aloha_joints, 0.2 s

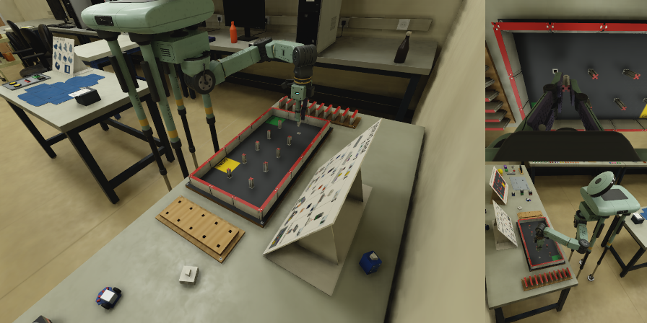R joints -72 98 79 111 78 97 139, 662 117 878, 0 -1 -100, 0 -100 1, 11. Torso joints 594. Base. Camera 1001 -729 1382, -48 60 -64, 82 57 -7
[-1.250, 1.709, 1.373, 1.941, 1.364, 1.697, 2.426, 0.09, 0.594, 0.000, 0.000, 0.000]

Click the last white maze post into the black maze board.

[-1.302, 1.679, 1.409, 1.932, 1.413, 1.683, 2.496, 0.00, 0.594, 0.000, 0.000, 0.000]
